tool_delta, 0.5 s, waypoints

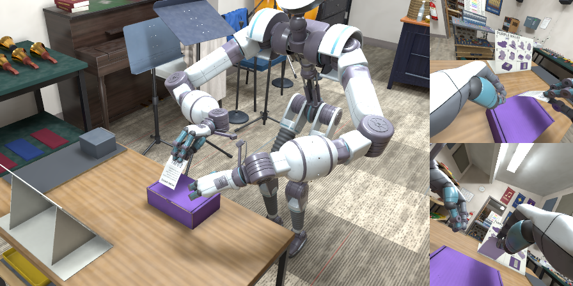R -105 842 1272, -50 62 -61, -40 -78 -48, 0, tips 21 48 153, 30 64 155, 6 65 154. L -44 878 1139, -45 68 58, 78 -1 62, 0, tips 21 -53 153, 30 -68 155, 5 -63 154. Base. Camera 1841, 1 52 85, 100 -2 0

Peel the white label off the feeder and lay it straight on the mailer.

R531485518500500500500t501509497i499494497m501498499 L500500500500500500501t501498499i500502499m500500500 B500500500
